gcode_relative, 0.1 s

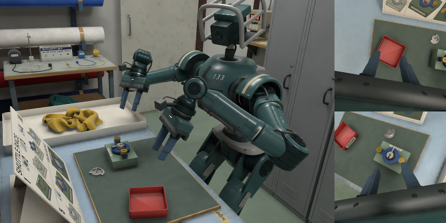R 442 -81 205, 44 35 -82, 54 -84 -6, 47. L 495 290 216, 46 -9 -88, -13 -99 3, 43. Base. Camera 847 957 659, -45 -80 -39, -88 48 3

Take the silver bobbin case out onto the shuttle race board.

T1 G91 G1 X14.4 Y14.2 Z-13.5 A-1.6 B1.8 C-2.0 S46.6
T2 G91 G1 X3.6 Y1.7 Z-19.5 A0.6 B2.3 C5.1 S22.4
